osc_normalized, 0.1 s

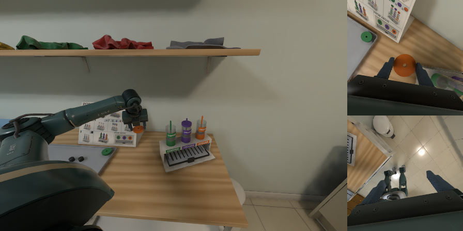R 404 -255 497, 0 0 -100, 0 -100 0, 110. L 433 506 217, 27 32 -91, 77 -64 0, 57. Base. Head 34 27. Camera 105 52 554, 74 50 -45, 56 -83 0

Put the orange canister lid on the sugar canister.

[0.000, 0.000, 0.000, 0.000, 0.000, 0.000, -1.00, 0.119, -0.074, 0.051, 0.000, 0.001, -0.063, 0.11, 0.000, 0.000, 0.000, 0.000, 0.000]
